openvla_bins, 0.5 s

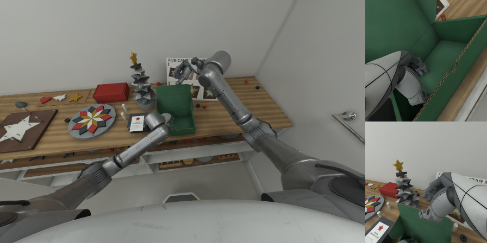R -29 -218 624, -65 46 60, -19 -87 46, 31, tips 15 27 134, 25 74 136, 7 74 136, -11 75 132. L -90 36 811, 0 59 81, -29 77 -56, 60, tips 13 -15 134, 25 -90 135, 7 -92 135, -11 -94 131. Base. Head -4 53. Camera 692, 0 -59 -80

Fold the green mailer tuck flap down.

127 148 156 128 128 128 75 128 128 128 128 128 128 128 128 128 128 128 128 128 128 128 128 128 128 163 128 128 128 128 128 128 128 128 128 128 128 128 128 128 128 128 128
